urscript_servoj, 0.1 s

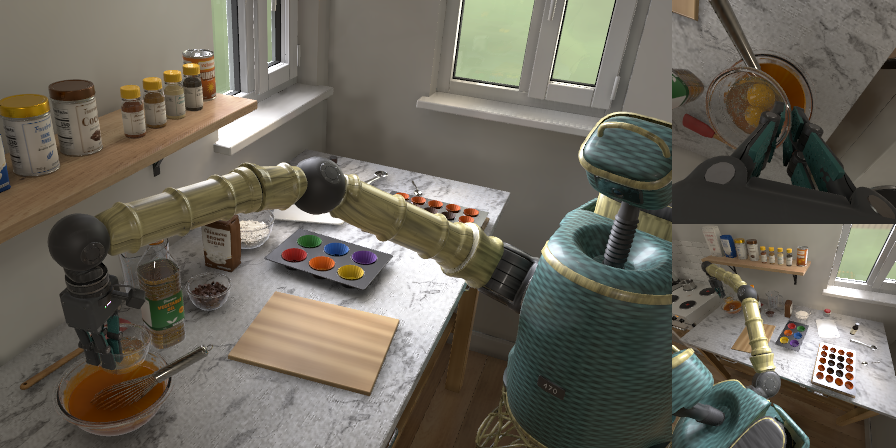R joints 127 30 40 46 129 96 63, 928 -468 193, -5 -5 -100, 86 51 -7, 10. Torso joints 435. Base. Camera 1221 391 913, -61 -63 -48, -73 68 4
servoj([2.2119, 0.5153, 0.6923, 0.8103, 2.2570, 1.6687, 1.0953])
rq_move(233)
set_torso([0.435])
set_base([0.000, 0.000, 0.0000])

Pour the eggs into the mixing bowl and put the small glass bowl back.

servoj([2.1712, 0.4951, 0.6905, 0.7575, 2.2627, 1.6545, 1.1330])
rq_move(255)
set_base([0.000, 0.000, 0.0005])
